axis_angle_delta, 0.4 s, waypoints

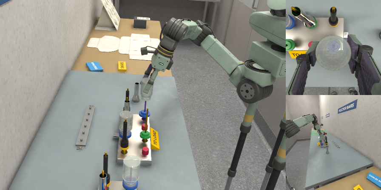R 692 -43 185, 34 -8 -94, -24 -97 0, 49. Base. Camera 1009 981 715, -25 -84 -47, -97 25 7

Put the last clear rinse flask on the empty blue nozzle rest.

position: -0.1 -0.1 -5.1; gripper: 4.6
base: 0.0 0.0 0.0
